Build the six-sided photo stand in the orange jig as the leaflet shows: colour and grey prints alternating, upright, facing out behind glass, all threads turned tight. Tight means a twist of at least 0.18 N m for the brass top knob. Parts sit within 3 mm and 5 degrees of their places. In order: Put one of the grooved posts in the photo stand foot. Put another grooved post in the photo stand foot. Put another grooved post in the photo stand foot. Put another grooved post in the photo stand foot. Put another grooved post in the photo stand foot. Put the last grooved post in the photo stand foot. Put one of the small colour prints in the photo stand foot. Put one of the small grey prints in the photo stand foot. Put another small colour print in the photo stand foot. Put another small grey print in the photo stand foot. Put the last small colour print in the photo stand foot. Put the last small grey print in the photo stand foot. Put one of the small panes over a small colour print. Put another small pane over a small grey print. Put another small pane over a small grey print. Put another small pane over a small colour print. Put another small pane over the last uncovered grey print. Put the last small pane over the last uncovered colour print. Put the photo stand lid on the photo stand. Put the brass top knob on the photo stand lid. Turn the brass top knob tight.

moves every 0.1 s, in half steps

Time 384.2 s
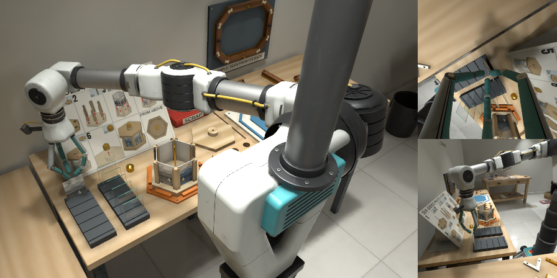C540 R401703449501600498540501592014t500486700i512506699m489507699e488617435

R504540496
R502538494t500503500i498500501m501499501
R502526494t500505500i496498501m503498501
R502516496t500505500i496498500m504498500
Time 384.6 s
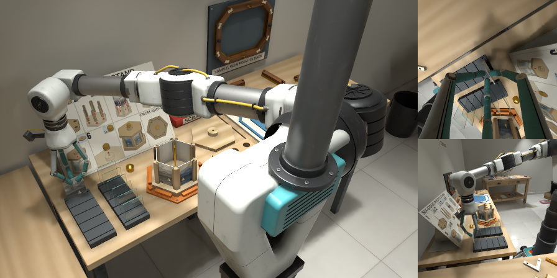C540 R402709449502600498540501592012t500488700i511506700m489506700e487619433

R502506496t500505500i495497500m505497500
Rt500505500i495497500m505497500
Rt500502500i499500500m505497500
Rt500504498i494497497m505498498
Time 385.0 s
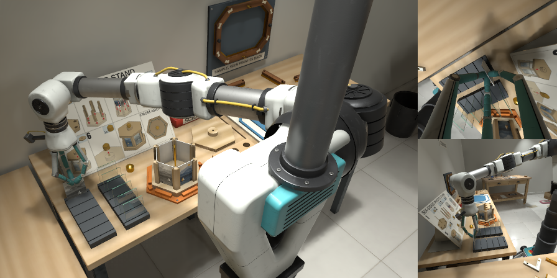C540 R402710449501600498540501592002t500493700i507504701m494503700e487620433

Rt500510496i486492493m512494494
Rt500515493i479487489m518490490
R502480498t500516493i478486489m520489490
R500448498502496500500m520489490
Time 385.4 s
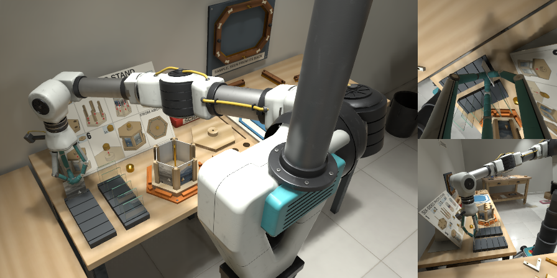C540 R402709449501600498540501592000t500496698i506504699m496502699e487620433

R506406500502488500500i479487490
R518370503502478498500
R549356512504468498500
R587364522504460498500
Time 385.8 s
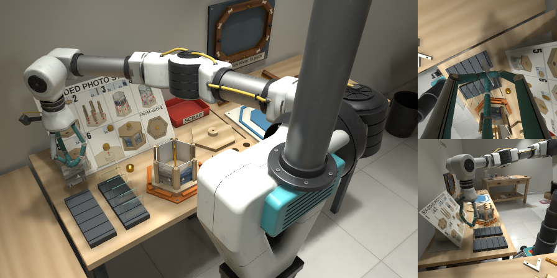C540 R404693450502600500531500595000t500496698i506504699m496502699e492612441

R624392534504456498500
R652422541504452498500
R668446544504450496500
R676460544506448496500
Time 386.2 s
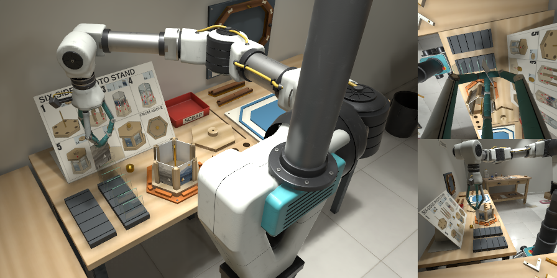C540 R428678457502600504503496600000t500496698i506504699m496502699e513606460

R676464544506448498500
R676466544506448498500
R676468544504448498500
R676468544504448498500
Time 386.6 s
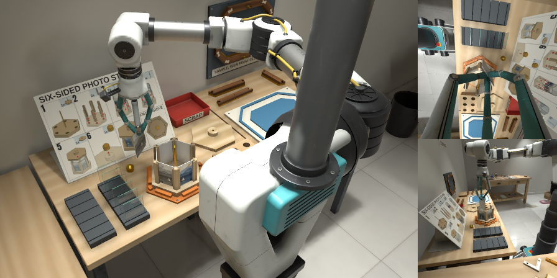C540 R456673465500600508474492596000t500496698i506504699m496502699e540603472

R676470544504450498500
R676474544506452498500
R664492541504458500500
R640518534504462500500
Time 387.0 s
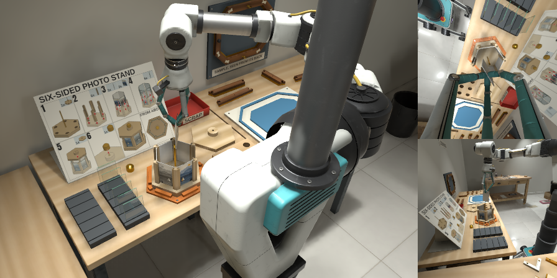C540 R483670472497599510451490586000t500496698i506504699m496502699e570601475

R601544523502470500500
R557558511502480498500
R524552503502488498500
hold
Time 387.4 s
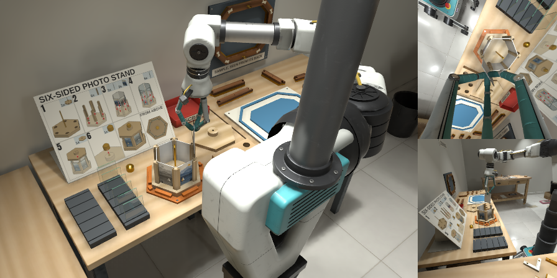C540 R493678475496599511441489580000t500496698i506504699m496502699e584604473

R500514498
hold
hold
hold
hold
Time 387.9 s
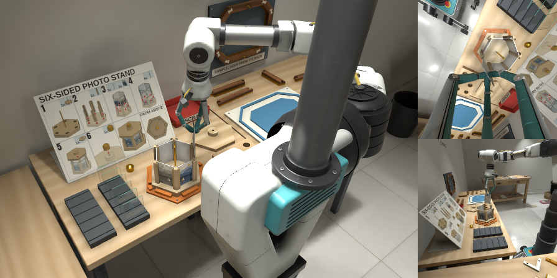C540 R493679475496599511441489580000t500496698i506504699m496502699e584604473

hold
hold
R498496496
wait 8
R500500496
R498502496502498500500
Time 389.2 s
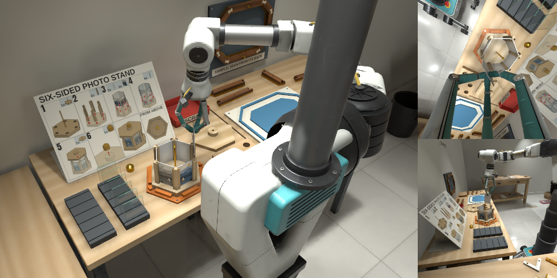C540 R493679475496599511441489580000t500496698i506504699m496502699e584604473

R498504496502496500500
R498504496
R500506496
R500508496
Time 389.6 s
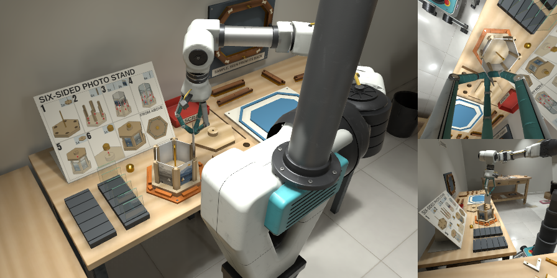C540 R493680475496599512439488579000t500496698i506504699m496502699e584605473

R502508494
R502508490
R501506488
R500508490
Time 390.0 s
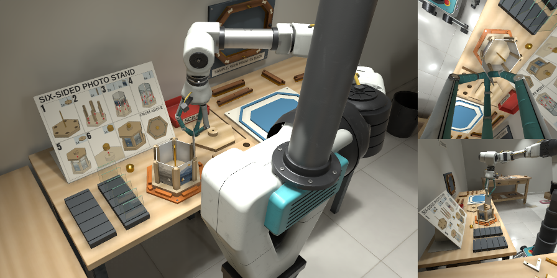C540 R493682474496599512439488578000t500496698i506504699m496502699e584605473

R500508494
R500510496
R500508498
hold
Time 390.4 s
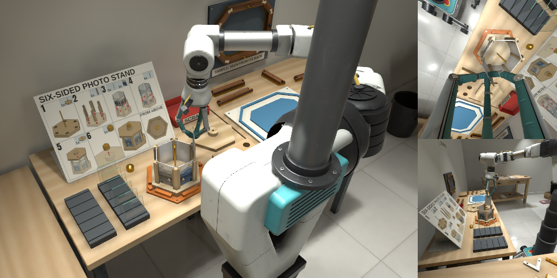C540 R493684474496599512439488579000t500496698i506504699m496502699e584606473

hold
hold
hold
R498508504496500500500
R496520510490500498500
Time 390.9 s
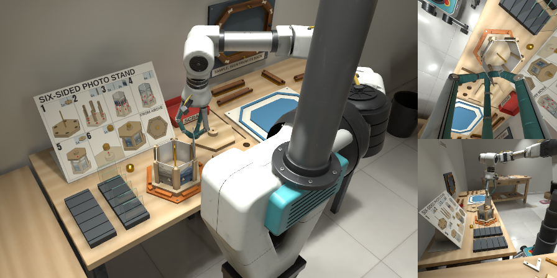C540 R493684474496599511439489579000t500496698i506504699m496502699e584606473

R497540516484500499500
R497558516484500497500
R498576510488500499500
R498584504
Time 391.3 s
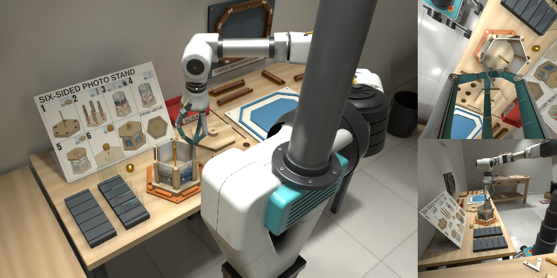C540 R493692476497600503439496579000t500496698i506504699m496502699e582610472

R500578500
R500564498
R500542498
hold
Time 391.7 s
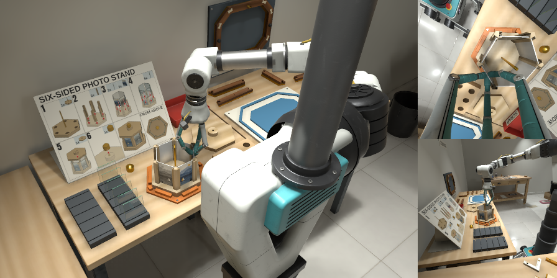C540 R493704477497600502439497579000t500496698i506504699m496502699e582615472

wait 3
Rt500511496i484490493m515492493
R500496496t500504499i495497498m505497498
Rt500499500i501500500m499500500
Rt500499500i501501500m499501500
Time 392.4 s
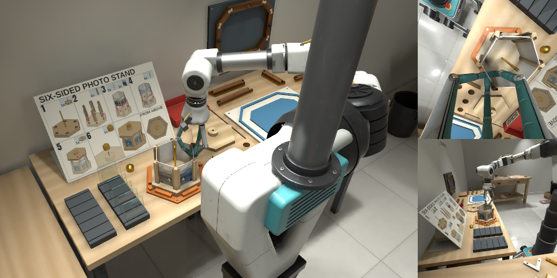C540 R493705477497600502439496579000t500495699i507504700m495503699e582615472

Rt500498500i501501500m499501500
R500496498t500498500i501501500m498501500
Rt500495500i504502500m495503500
Rt500495500
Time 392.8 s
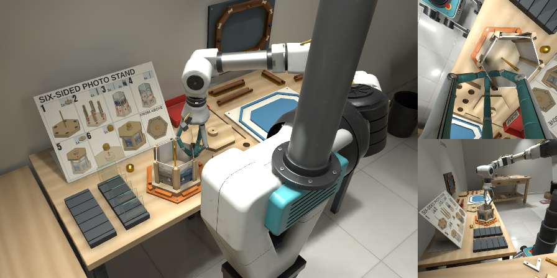C540 R493705477497600502439496579007t500491699i509506700m492504699e582615472

Ri502501500
hold
Rt500499501
hold
R500496496
hold
R500492496
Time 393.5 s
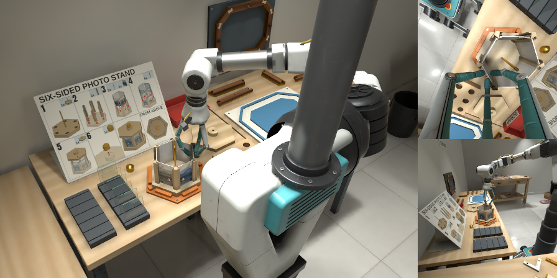C540 R493704477497600502439496579014t500487700i512507700m489506700e582615472

R500482498
R498468496
R496448494
R489432484
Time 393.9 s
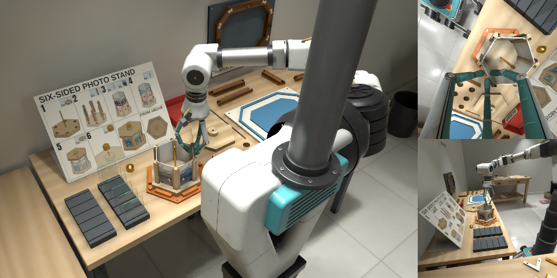C540 R492699476497600502439496579014t500487700i512507700m489506700e582614472

R466434456500500498500
R435446427498500498500
R409472398498500496500e400502511
R393492385496502496500e378512506
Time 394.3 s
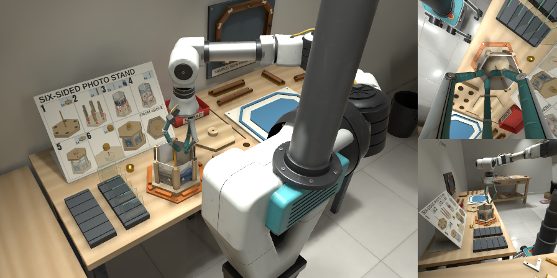C540 R485692468498600502439497579014t500487700i512507700m489506700e574612473

R388506379496502496500e372514500
R388512377496502496500e365522490
R388514377
R392516381498502498500
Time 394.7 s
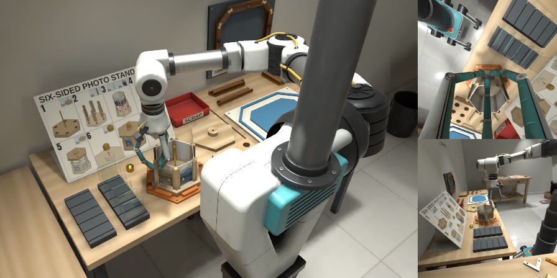C540 R465694447500600500440501580014t500487700i512507700m489506700e552615473

R403518390498502498500
R416518406498502498500
R437522429
R456524450
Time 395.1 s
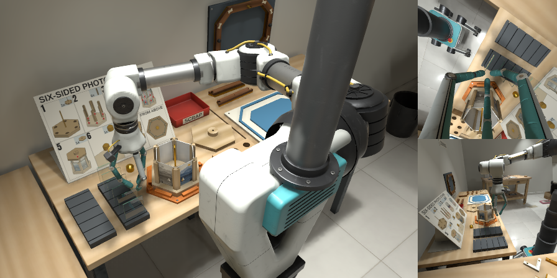C540 R452697433502600498441502581014t500487700i512507700m489506700e533618468

R477518471
R489510484
hold
hold
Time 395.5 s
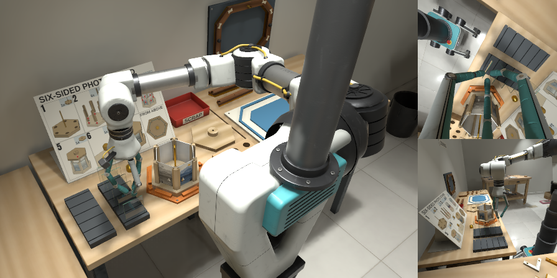C540 R450699430502600498441502581014t500487700i512507700m489506700e530620466

hold
R500498496
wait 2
R500520496
R500540494
R500554494500502500500
